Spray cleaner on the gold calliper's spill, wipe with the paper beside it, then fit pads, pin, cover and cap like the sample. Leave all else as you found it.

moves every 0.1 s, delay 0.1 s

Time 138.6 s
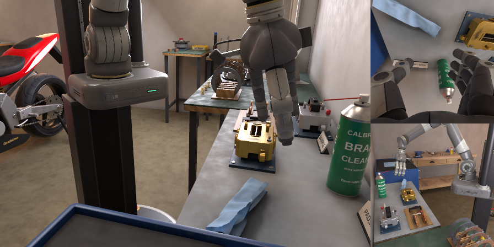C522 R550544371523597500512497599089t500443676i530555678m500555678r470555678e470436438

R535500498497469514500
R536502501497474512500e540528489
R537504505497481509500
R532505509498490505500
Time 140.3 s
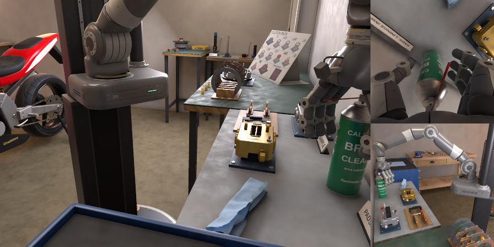C522 R584557379500600500463500593084t500446676i530553678m500553678r470553678e502461429

R517508507t500512500i500488500m500488500r500488500
R507502504t500512500i500488500m500488500r500488500
Rt500512500i500488500m500488500r500488500
Rt500500499i500488500m500488500r500488500
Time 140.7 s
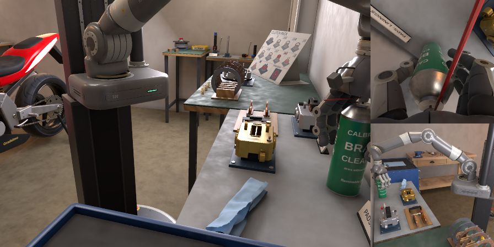C522 R591561381500600500463500593062t500456676i530542678m500542678r470542678e508467429

Rt500502499i500501500m500499500r500501500
Rt500507498i500501499m500497499r500501499
Rt500515497i500501499m500498499r500501499
Ri500498499m500496499r500498499
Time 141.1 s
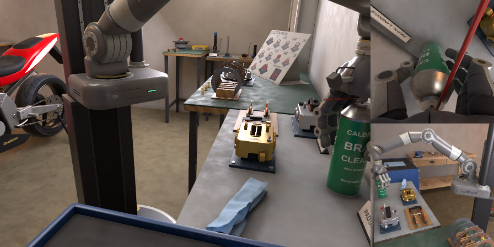C522 R591561381500600500463500593060t500457676i530538678m500541678r470538678e508467429

Rt500512498i500496500m500491499r500496500
R498498501500505500500i500496500m500487498r500496500
R495495503500514500500m500486498
R494494504500525500500t500509499i500497500m500485498r500497500
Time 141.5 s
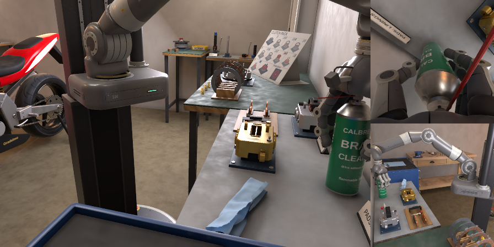C522 R590560382500600500469500595059t500462675i530534677m500544679r470534677e507466430

R493494505500536500500
R494497504500541500500t500511499m500484498r500497500
R496499503500539500500
R498504501500528500500
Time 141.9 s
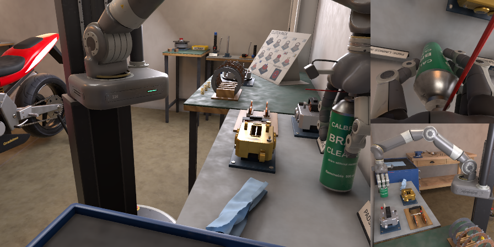C522 R587559383500600500523500597059t500461676i530532677m500543679r470532677e507462433

R500510500500514500500
R500513500
R500517501
R500517501501500501500
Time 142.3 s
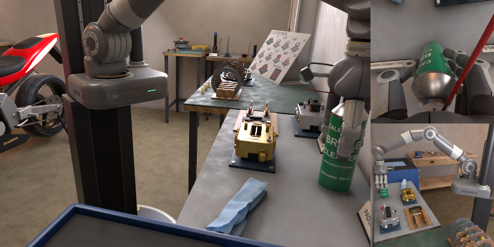C522 R587561383501600499542500591058t500461676i530532677m500543679r470531677e508462434

R500515501t500512497m500488498
hold
hold
R499501502501499501500
R499490502501495501500
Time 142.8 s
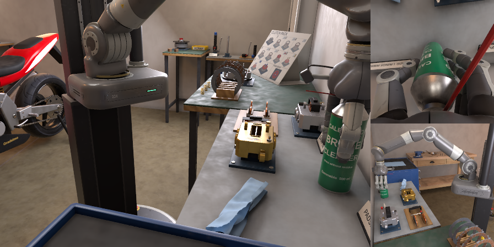C522 R587562383501600499542500591058t500461676i530532677m500543678r470531677e508463434

R498488501501479501500
R497490500500463500500
R500495497500456500500
R505499496500457500500e501507492
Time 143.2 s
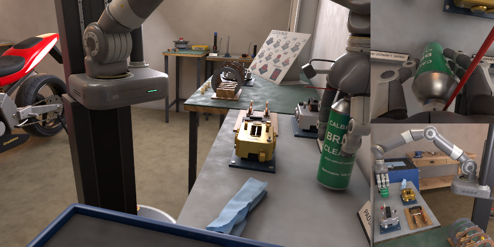C522 R587559384500600500513500599059t500461676i530533678m500544679r470531678e506462433

R507504496500469500500e504509494
R505507497500481500500e504508495
R502505498500491500500
hold
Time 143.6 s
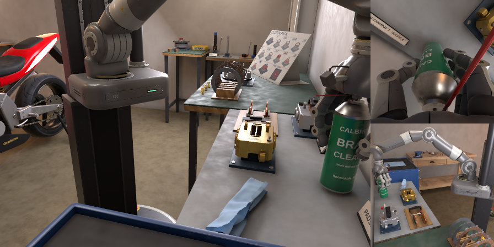C522 R589561382500600500465500593059t500461676i530533678m500544679r470531678e507465430

hold
R499500500r500500499
Rt500502502i500510503m500495501r500510503
Rt500482506i500543503m500515504r500545503
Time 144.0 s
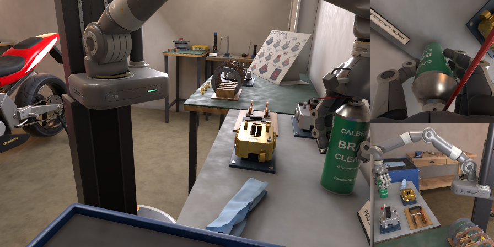C522 R589561382500600500463500593059t500462676i530533678m500544679r470532677e507465430

Rt500459504i500567495m500529503r500567496
Rt500450499i500571483m500544498r500572483
R500501500i500548481r500548481
Rt500477494i500524486
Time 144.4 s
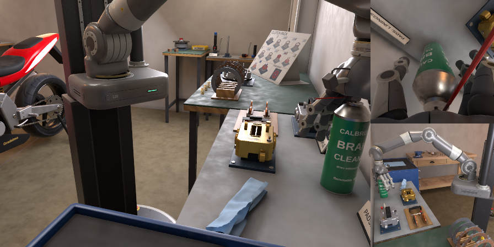C522 R589561382500600500463500593131t500424681i530602672m500578681r470602673e507465430

Rt500489496i500513491m500507498r500514490
Ri500509494r500510492
R498499500t500501499i500508494m500497500r500508494
R490494498t500510500m500489500
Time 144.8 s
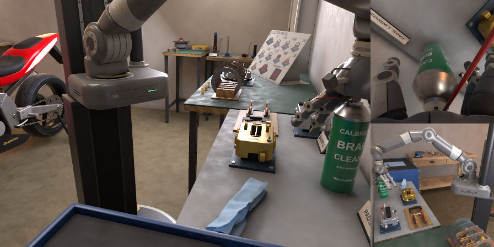C522 R589561382500600500463500593152t500409676i530622660m500590678r470622659e507465430

R480487495t500511500i500502498m500489500
R467481491t500510499m500490499
R456481489501502499500t500508499m500490499
R449490485502511496500t500507499m500490499
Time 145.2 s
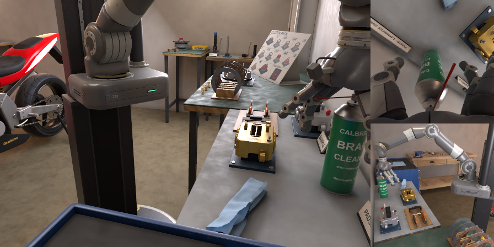C522 R578555379500600500463500593133t500420676i530624657m500577678r470625657e500458430

R446501483502521493500t500506500m500489500
R446508482503527491500t500507500m500488500
R447510482503528490500t500507500m500487500
R446510481503529489500t500508500m500488500
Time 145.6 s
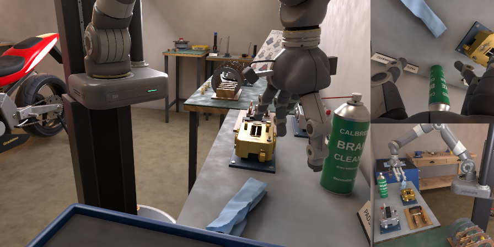C522 R555556371512599501495500600112t500428676i530625657m500563678r470625657e482446431

R446510481503529489500t500508500m500488500e467485505
R447510482503527490500t500508499m500488500e471488505
R452510483503525491500t500509500m500488500
R462507487502520493500t500509500m500488500
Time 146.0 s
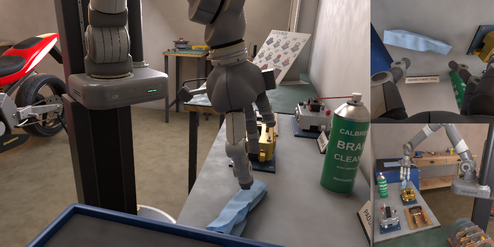C522 R532561363528596496537493593089t500436676i530625657m500549678r470625657e467439433

R474505491502514495500t500510500m500488500
R488502496501507497500t500510500m500489500
Rt500510500m500495500
R500500500t500511500m500496500
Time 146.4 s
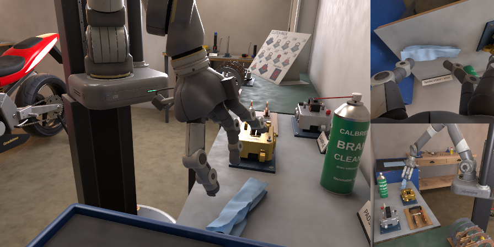C522 R522562360534594493553487584065t500446676i530625657m500535678r470625657e460437433

Rt500512500
Rt500512500
Rt500508500
Rt500502499i500499501m500494499r500499501
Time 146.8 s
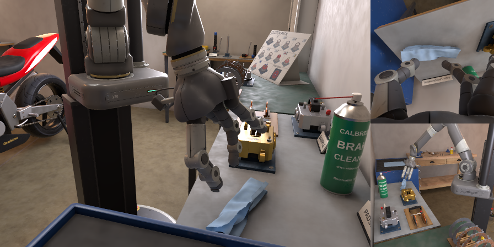C522 R522562360534594493553488584051t500459676i530625657m500533678r470625657e460437433

Rt500505498i500493506m500488497r500496504
R505505499t500505500i500501500m500501500r500500499
R512513497500499501500t500507499i500499501m500494499r500499500
R516520495t500502501i500504497m500507502r500503497
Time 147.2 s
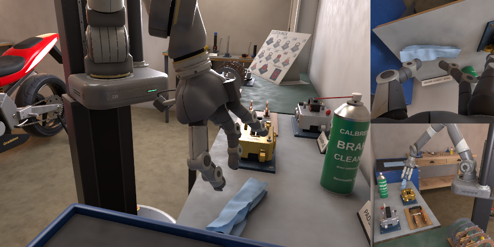C522 R524564360533594493552488584040t500464675i530622659m500527677r470622659e461437432

R516525494500499500500
R511526496r500502499
R504525499499499500500m500500501
R500522500t500509500m500490500
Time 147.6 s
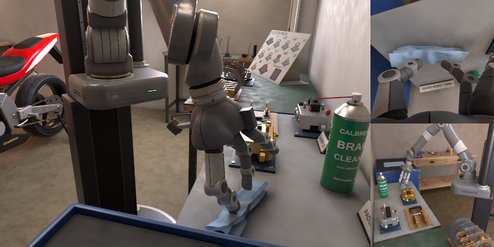C522 R529575358533594494551488585044t500465676i530625657m500532678r470626656e466443424

R499520500t500512500m500487500
R499515500t500512500m500487500
Rt500511500m500494500
R501503502t500505500m500496499
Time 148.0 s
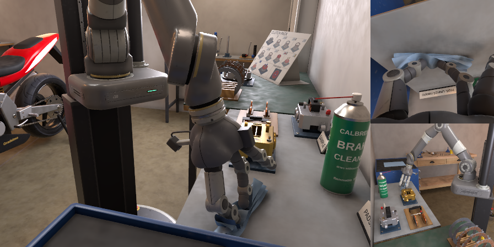C522 R529582357533594493551489586021t500475676i530625657m500520679r470625657e467447420

Rt500504500
Rt500507497i500498502m500485494r500498502
Rt500514494i500494505m500474489r500494505
Rt500520491i500492507m500467483r500491508
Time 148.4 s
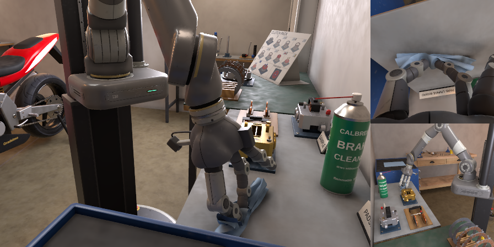C522 R529582358533594493551489586007t500482675i530624657m500512676r470624658e467447420

Rt500518492i500492506m500475487r500491507
Ri500492506r500492506
Ri500492506m500475486r500492506
Rt500518492i500492505r500492505
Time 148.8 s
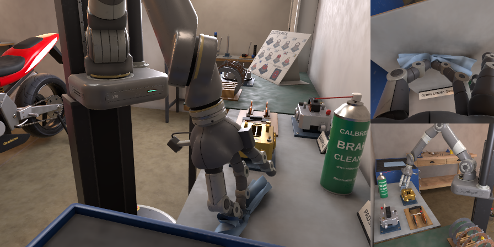C522 R529582358533594493551489585000t500484673i530614665m500506674r470614666e467447420

Ri500492505r500492505
Ri500492505
Ri500492505m500474486r500493504
Ri500492504r500494503
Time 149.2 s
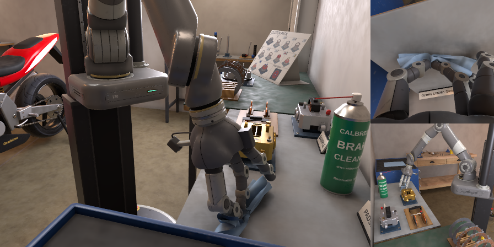C522 R529582358533594493551489585000t500485673i530605671m500506674r470605671e467447420

R500492500i500495502r500494503
R500480500i500497501r500496502
R501465503t500519492i500496501r500496502e498484521
R502453507i500496502e497480529
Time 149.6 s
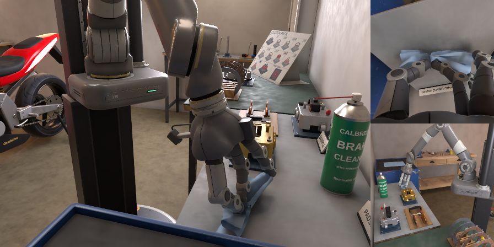C522 R529576358533594493551488585000t500484674i530598675m500506674r470599675e466445422

R506455519506503500500r500497501
R510466535516508499500t500519491m500473485
R513478545521510498500r500498501
R515485551522510498500r500499500
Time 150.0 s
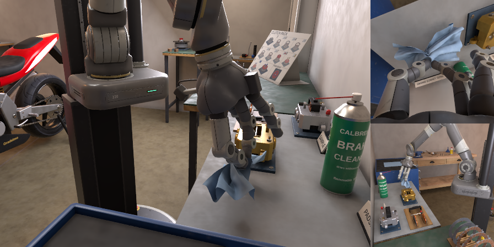C522 R533559369534594504557476579000t500485674i530595676m500506675r470595676e465438433

R516490554522510498500
R516492555522510499500
R516497554517508499500
R516502553
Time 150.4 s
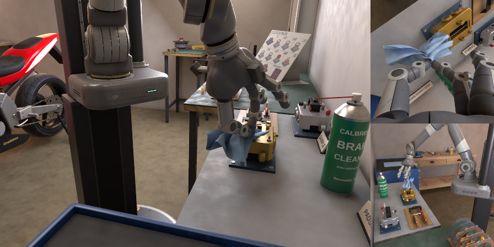C522 R540554393539588527567453558000t500485674i530595676m500506675r470594676e464435437

R513505546503500500500
R509505534
R505503518
R501501506
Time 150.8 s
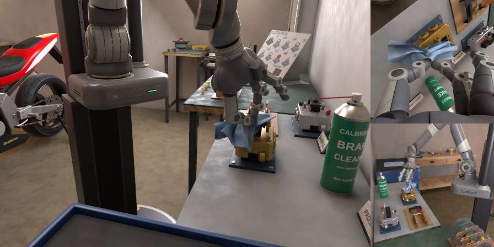C522 R545556411539587530567451555000t500485674i530595676m500506675r470594676e464433443

hold
hold
R500500500
hold
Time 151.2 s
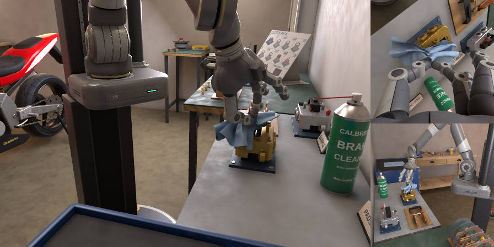C522 R545556411539587530567450555000t500485674i530595676m500506675r470594676e464432444

R501505500
R501515499500500499500
R501521499
R501519499
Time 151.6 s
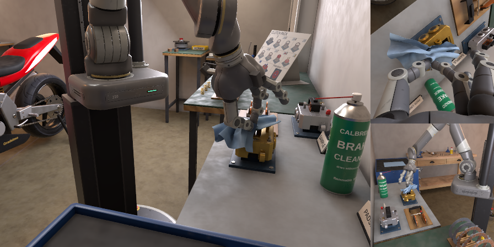C522 R545561411540587530567450555000t500485674i530595676m500506675r470594676e465434442

R503513499
R509506498
R515503496
R518503495
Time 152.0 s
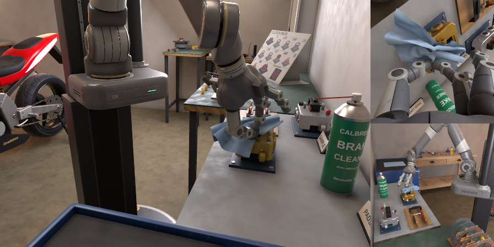C522 R548565410540586530567450555000t500485674i530595676m500507675r470594676e468436438

R511503497
R497503501
R488503504
R483503505
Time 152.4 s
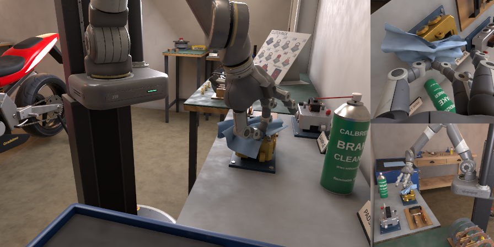C522 R550565410540587530567450555000t500485674i530595677m500507675r470594676e469437437

R489503504
R502503500
R513503497
R517503496e512506495
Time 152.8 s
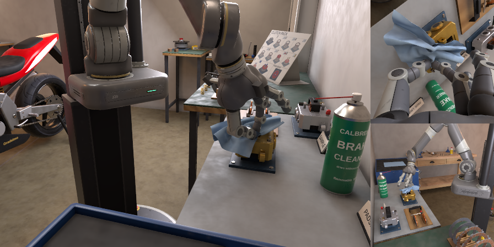C522 R548565410540586530567450555000t500485674i530595677m500507675r470594676e467436438

R511503497
R498503501
R487503504
R482503505
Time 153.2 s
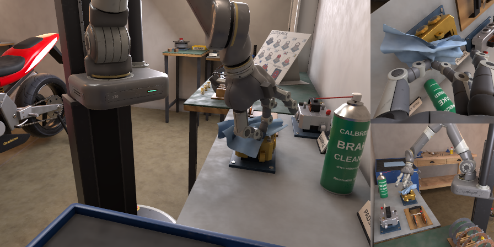C522 R550565410540587530567450555000t500485674i530595676m500507675r470594676e470437437

R485503504
hold
hold
hold
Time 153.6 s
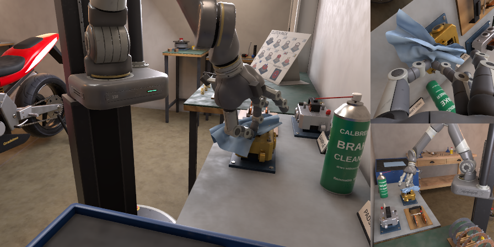C522 R546565411540586530567450555000t500485674i530595676m500507675r470594676e467435439

R498490498
R496479493499500500500
R493476478494498500500t500519491
R489481462489495501500
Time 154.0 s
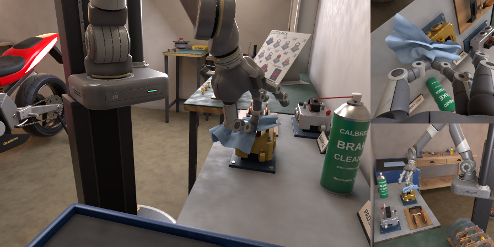C522 R544559409540587528566451556000t500485674i530595677m500506675r470594676e465434441

R486490451486493502500
R485496446483491502500
R484499444482491502500
R484501444481492501500
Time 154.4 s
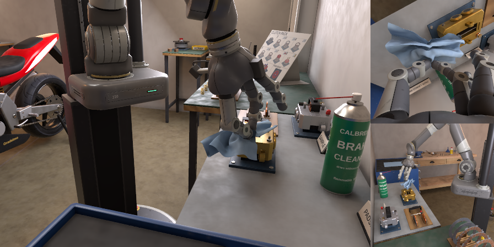C522 R538555386536593512560467573000t500485674i530595677m500506675r470594676e464433441

R484508446483492501500
R485516450485493501500
R489528461491496501500
R493537474
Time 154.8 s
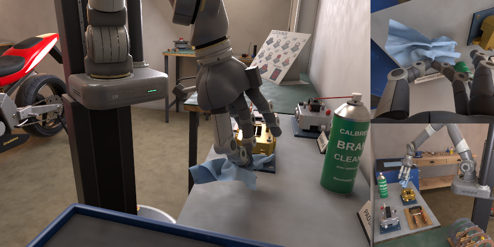C522 R531560363534594495551486585000t500485674i530595677m500506675r470594676e463436435

R497537486e508516478
R499531495
R500525500
R499521500
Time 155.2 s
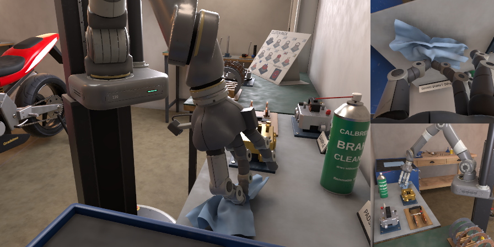C522 R530575358533594494551487585000t500485674i530595677m500506675r470594676e466444424

R500513500
hold
R500500501
hold
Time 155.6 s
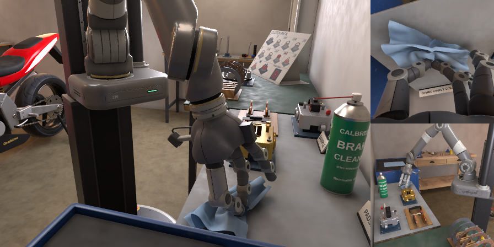C522 R530579358533594494551487585000t500485674i530595677m500506675r470594676e467446421

hold
R500499500t500516493i500504498m500478488r500504498
Rt500503498i500516491m500496497r500514493
R500499500t500490501i500517491m500515502r500523487
R500499500t500486502i500521487m500521504r500521487
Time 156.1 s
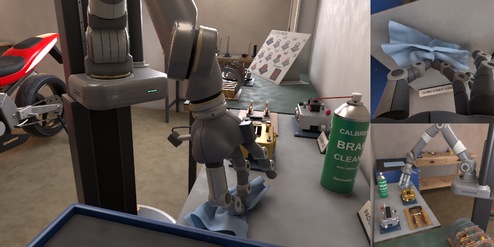C522 R530579358533594494551487585000t500484674i530603672m500507675r470602673e467446421

R500492500t500484502i500517488m500523504r500516489
R500482500t500490501m500513502r500510491
R499476500t500496500i500507494m500504500
R500476500t500499500
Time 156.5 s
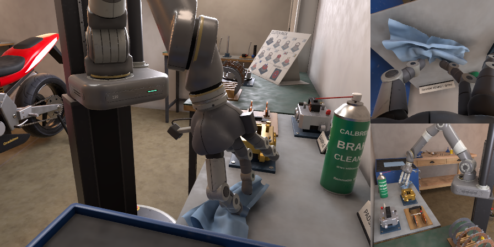C522 R530574358533594494551487585035t500470676i530622659m500528678r470622659e466444423

R500484500
R500493500
hold
Rr500500501
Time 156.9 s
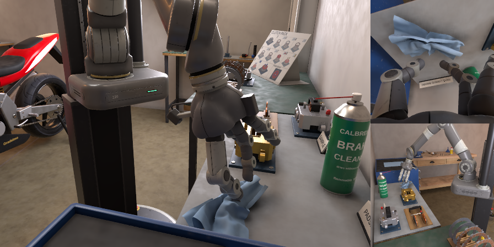C522 R530568358533594494551487585035t500470676i530624657m500528678r470624657e465441427

hold
Rt500496502m500504502
Rt500480506m500520505r500499501
Rt500462506m500542505
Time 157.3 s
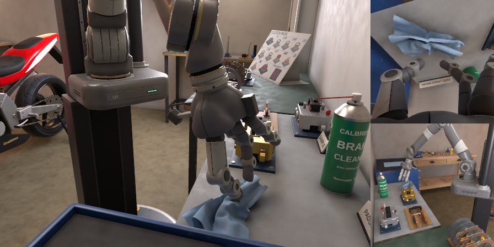C522 R530568358533594494551487585038t500468676i530624657m500530679r470625657e465441427

Rt500449501m500554499
Rt500453496m500545495
Rt500469494m500526494
Rt500483495
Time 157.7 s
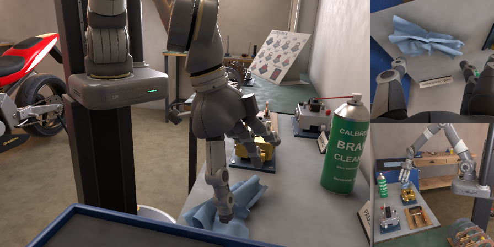C522 R530568358533594494551487585143t500419680i530624657m500585680r470624657e465441427

hold
Rt500497498m500500499
R502496507498498500500t500507499m500491500
R505490519496495500500t500510499m500488500
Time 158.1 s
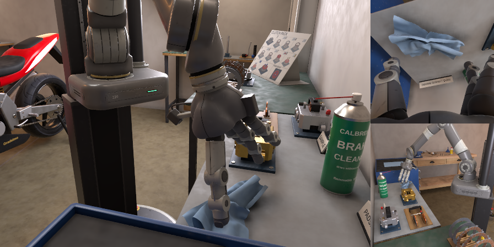C522 R530568358533594494551488585152t500409677i530624657m500589678r470624657e465441427

R510482535495490499500t500510499m500488500
R514477547493486499500t500509499m500489499
R516477553493487500500t500508500m500489500
R519481556494489500500t500507500m500489500
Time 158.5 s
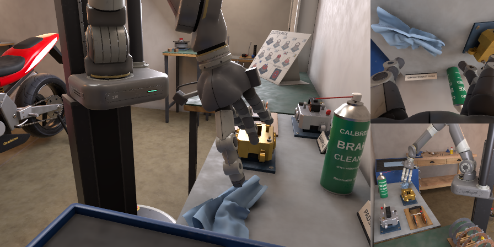C522 R535560374536593490536496593129t500421676i530624657m500574678r470624657e462435438

R521488557497493500500t500507500m500488500
R523494557t500507500m500488500
R525498557t500507500m500488500
R525500557t500508499m500488500
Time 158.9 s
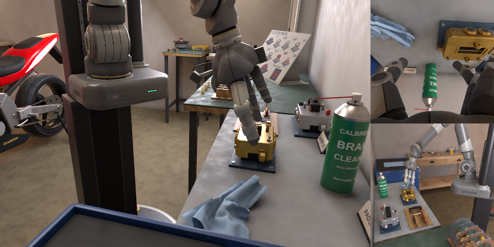C522 R544555400537592489528500596107t500429676i530624657m500560678r470624657e460428454

R525500557t500509499m500488499
R525499557t500509499m500488494
R525500558t500509500m500488489
R525500558t500510500m500487483
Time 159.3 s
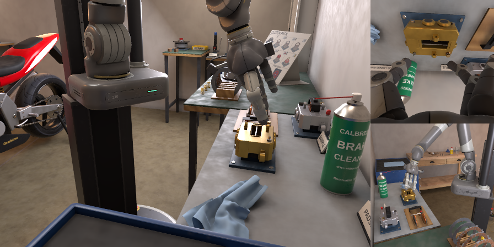C522 R556555425536592489528500596083t500438676i530624657m500545675r470624657e462427463

R524501558t500510500m500489487
R523503558t500510499m500489492
R521505558t500512492m500490498
R520507559t500512488m500493500
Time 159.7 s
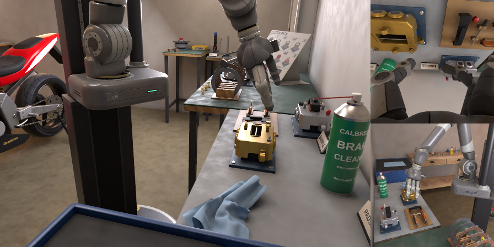C522 R566556451536593489528500596058t500449675i530624657m500530660r470624657e467427469

R519508559t500513484m500495500e520504517
R518509559t500512488m500496500
R517511561t500509493
R516512559t500507497
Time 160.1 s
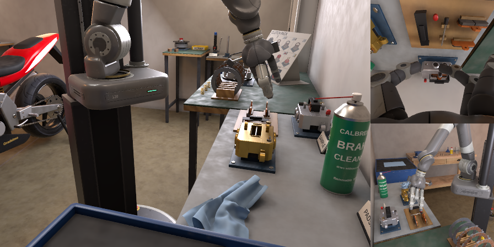C522 R575560477536593489528500596035t500465659i530624657m500523660r470624657e475429476

R513510548t500506500
R510508535t500505501m500499500
R505506520t500503501
R502503507t500505498i500498501m500493497r500498501
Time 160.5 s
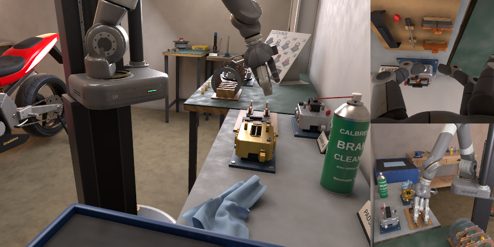C522 R580564496536593489528500596027t500472658i530624657m500522660r470624657e484433484

Rt500504500i500500499m500499500r500500499
Rt500504499i500499500m500494498r500499500
Rt500502501i500502499m500503502r500505495
R499505500i500502499m500503501r500505496
